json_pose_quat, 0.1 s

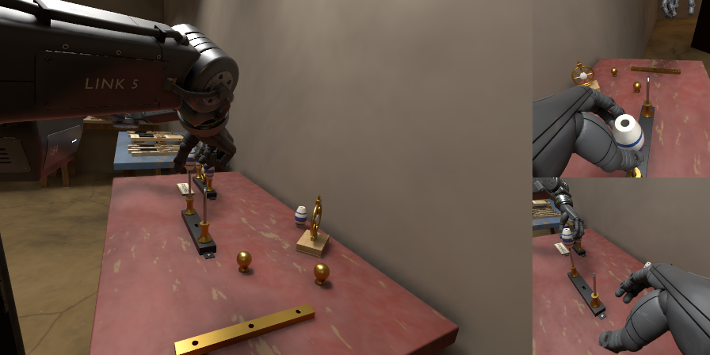R 371 -208 277, -35 44 -83, 78 63 0, 46, tips 12 10 105, 20 68 105, 5 69 105, -9 34 55, -18 32 50. L 394 176 211, -40 -36 -84, -70 72 2, 33, tips 14 -12 105, 20 -58 105, 3 -58 102, -8 -34 56, -18 -33 50. Camera 336 -674 386, 33 91 -27, 94 -32 7
{"right": {"position": [0.371, -0.208, 0.277], "rotation": [0.264, -0.411, -0.863, -0.128], "gripper": 0.046, "thumb": [0.012, 0.010, 0.105], "index": [0.020, 0.068, 0.105], "middle": [0.005, 0.069, 0.105], "ring": [-0.009, 0.034, 0.055], "little": [-0.018, 0.032, 0.050]}, "left": {"position": [0.394, 0.176, 0.211], "rotation": [0.262, 0.364, -0.889, 0.094], "gripper": 0.033, "thumb": [0.014, -0.012, 0.105], "index": [0.020, -0.058, 0.105], "middle": [0.003, -0.058, 0.102], "ring": [-0.008, -0.034, 0.056], "little": [-0.018, -0.033, 0.050]}}

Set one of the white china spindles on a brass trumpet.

{"right": {"thumb": [0.013, 0.009, 0.104], "ring": [-0.009, 0.034, 0.056], "little": [-0.017, 0.032, 0.049]}, "left": {"position": [0.394, 0.176, 0.205], "gripper": 0.018, "thumb": [0.015, -0.023, 0.104], "index": [0.018, -0.054, 0.104], "middle": [0.004, -0.054, 0.100], "ring": [-0.008, -0.034, 0.055], "little": [-0.018, -0.032, 0.050]}}
